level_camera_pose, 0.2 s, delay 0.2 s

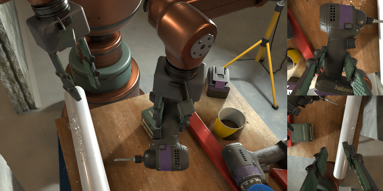R -124 477 450, 19 98 -8, -73 9 -67, 40. L 77 556 411, -1 100 6, -98 -2 20, 42. Camera 731, 2 75 66, 100 -2 0
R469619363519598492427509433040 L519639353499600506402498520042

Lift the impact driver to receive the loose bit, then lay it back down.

L523660355494600508400495497033
